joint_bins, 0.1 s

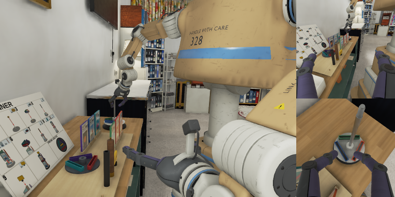R joints 56 93 -110 114 -45 -54 -80, 144 -650 953, 6 -60 -80, -100 -10 0, 34, tips 0 -25 146, 0 26 147. L joints 61 25 -102 37 -39 88 106, 381 136 1040, -26 -96 -7, -96 26 1, 126, tips 0 75 146, 0 -74 147. Torso joints 666. Base. Camera 632 473 1223, -53 -83 -18, -85 53 3

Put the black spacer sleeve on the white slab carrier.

138 130 141 126 110 157 134 70 128 127 128 128 128 128 128 128 128 128 128 128 128 255 128 128 128 128 128 128 128 128 128 128
